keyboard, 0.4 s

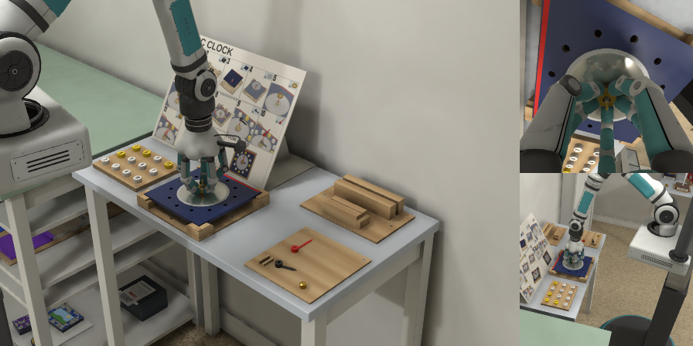R -143 872 1479, 0 100 0, -97 0 -24, 19, tips 0 -17 145, 17 -6 145, 11 15 145, -9 15 145, -17 -5 145. Base. Camera 923, -1 49 87, 100 1 0

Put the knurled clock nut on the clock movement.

> e44 x15 index 0 1 -1 ring -1 0 1
